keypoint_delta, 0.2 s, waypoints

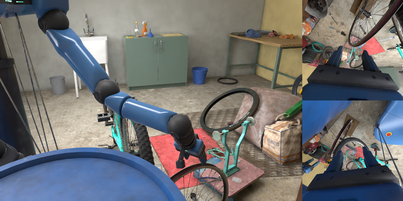R -368 560 627, 52 81 26, -84 43 34, 60. L 156 536 724, 33 85 41, -80 3 60, 60. Base. Camera 1270, -1 38 93, 100 2 0

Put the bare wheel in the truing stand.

R500500500500500500500500500 L480542517513497500503500489 B500500500
